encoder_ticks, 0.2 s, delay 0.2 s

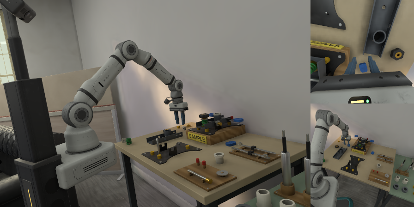R joints 15 44 89 0 47 -7, 642 -158 90, 0 -1 -100, 14 99 0, 35. Torso joints 544. Base. Camera -552 -961 417, 77 63 -13, 61 -78 -14
2220,2548,3058,2044,2583,1969,35,544,0,0,2048

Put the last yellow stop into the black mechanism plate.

2133,2656,2843,2047,2688,2053,35,544,0,0,2048
